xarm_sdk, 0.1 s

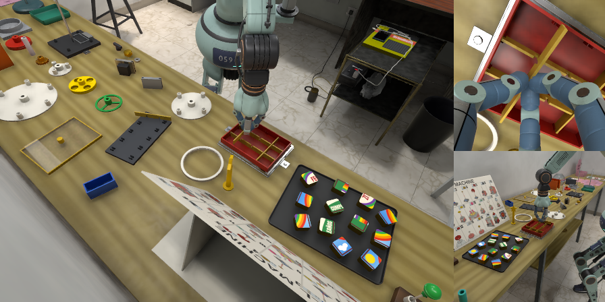R 480 88 53, -7 0 -100, 55 83 -4, 0, tips 0 -9 146, 6 4 146, -5 4 146. Base. Camera 1027 61 609, -63 -3 -78, -10 99 4
arm.set_servo_cartesian([480.2, 88.2, 53.4, -177.9, -3.1, 146.5])
arm.set_gripper_position(0)
arm.move_thumb(0.0, -9.1, 146.4)
arm.move_index(5.6, 3.9, 145.8)
arm.move_middle(-5.1, 3.9, 146.2)
base.move(0.0, 0.0, 0.0)

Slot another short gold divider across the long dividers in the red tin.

arm.set_servo_cartesian([482.7, 86.3, 50.4, -178.0, -3.1, 146.5])
arm.set_gripper_position(54)
arm.move_thumb(0.0, 7.2, 137.3)
arm.move_index(-12.4, -7.3, 131.7)
arm.move_middle(13.5, -7.4, 131.8)
